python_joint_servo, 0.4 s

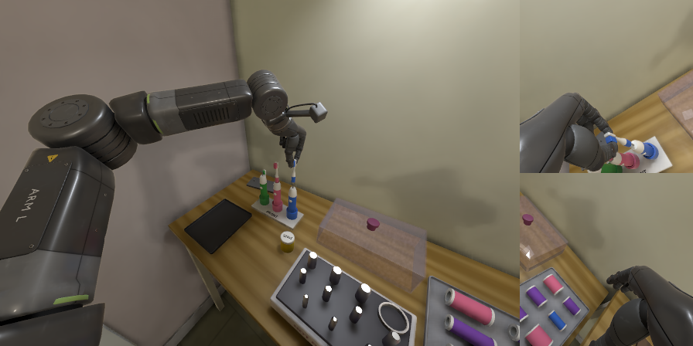R joints 62 82 -8 125 -92 100 -144, 381 -374 257, 0 0 -100, 100 0 0, 96, tips 15 -12 123, 21 106 124, 4 106 125, -13 107 122, -28 104 102. L joints 133 36 -108 90 92 -64 42, 597 143 245, 0 1 -100, -97 23 1, 3, tips 15 -33 124, 16 -57 125, 6 -45 63, -10 -43 56, -22 -42 50. Torso joints 181. Base. Head 24 25. Camera 163 37 502, 74 38 -55, 41 -91 -7
right.servo_j([1.082, 1.438, -0.140, 2.177, -1.600, 1.752, -2.510])
right.gripper.move(0.096)
right.move_thumb(0.015, -0.012, 0.123)
right.move_index(0.021, 0.106, 0.124)
right.move_middle(0.004, 0.106, 0.125)
right.move_ring(-0.013, 0.107, 0.122)
right.move_little(-0.028, 0.104, 0.102)
left.servo_j([2.318, 0.631, -1.884, 1.573, 1.610, -1.125, 0.736])
left.gripper.move(0.003)
left.move_thumb(0.015, -0.033, 0.124)
left.move_index(0.016, -0.057, 0.125)
left.move_middle(0.006, -0.045, 0.063)
left.move_ring(-0.010, -0.043, 0.056)
left.move_little(-0.022, -0.042, 0.050)
torso.move(0.181)
base.move(0.000, 0.000, 0.000)
head.move(0.426, 0.433)

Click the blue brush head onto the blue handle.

left.servo_j([2.314, 0.639, -1.884, 1.581, 1.604, -1.116, 0.741])
left.gripper.move(0.000)
left.move_thumb(0.017, -0.051, 0.117)
left.move_index(0.019, -0.040, 0.118)
